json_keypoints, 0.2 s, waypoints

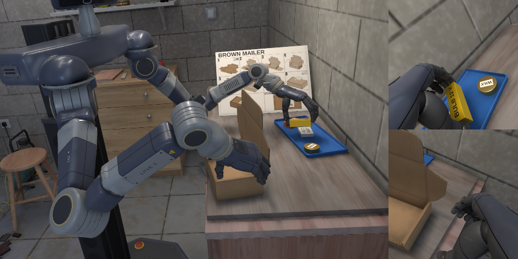R 503 -221 982, -19 39 -90, 91 41 -2, 72, tips 15 4 124, 21 91 125, 4 90 125, -12 91 122, -27 92 108. L 653 245 922, 26 -18 -95, -93 22 -30, 73, tips 15 -2 124, 21 -90 125, 4 -90 125, -12 -86 122, -26 -83 111. Base. Camera 616 -858 1390, -29 87 -41, 96 28 -9
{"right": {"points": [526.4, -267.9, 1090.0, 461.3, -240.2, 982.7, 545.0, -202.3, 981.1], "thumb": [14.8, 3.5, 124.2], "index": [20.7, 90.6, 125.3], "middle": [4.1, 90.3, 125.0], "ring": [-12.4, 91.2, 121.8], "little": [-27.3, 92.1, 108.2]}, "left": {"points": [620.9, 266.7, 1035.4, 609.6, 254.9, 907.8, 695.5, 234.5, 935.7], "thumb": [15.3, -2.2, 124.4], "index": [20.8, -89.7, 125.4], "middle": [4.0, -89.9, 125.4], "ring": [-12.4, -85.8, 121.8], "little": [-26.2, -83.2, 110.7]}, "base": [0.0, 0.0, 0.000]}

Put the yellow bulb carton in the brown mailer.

{"right": {"points": [526.6, -268.0, 1089.8, 461.3, -240.3, 982.6, 545.5, -202.3, 980.9], "thumb": [14.9, 3.2, 124.2], "index": [20.7, 90.8, 125.3], "middle": [4.1, 90.5, 125.0], "ring": [-12.4, 91.4, 121.8], "little": [-27.2, 91.7, 108.5]}, "left": {"points": [570.2, 274.6, 1055.1, 573.1, 252.6, 931.0, 639.9, 228.2, 960.9], "thumb": [15.3, -8.2, 124.4], "index": [20.8, -86.7, 125.4], "middle": [4.0, -86.9, 124.4], "ring": [-12.5, -85.6, 121.8], "little": [-27.0, -86.8, 109.4]}, "base": [-0.1, -0.1, 0.000]}
